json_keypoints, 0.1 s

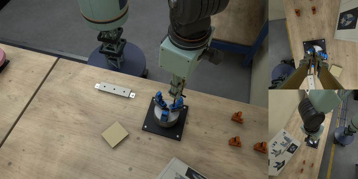R 563 -627 193, 0 0 -100, -28 -96 0, 4. Camera 582 -992 778, -22 48 -85, 95 32 -6
{"arm": {"points": [563.7, -626.5, 313.1, 566.6, -615.4, 193.0, 560.1, -638.2, 193.1]}}

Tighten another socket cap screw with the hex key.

{"arm": {"points": [563.3, -626.6, 312.1, 569.6, -619.1, 192.1, 557.5, -635.1, 192.1]}}
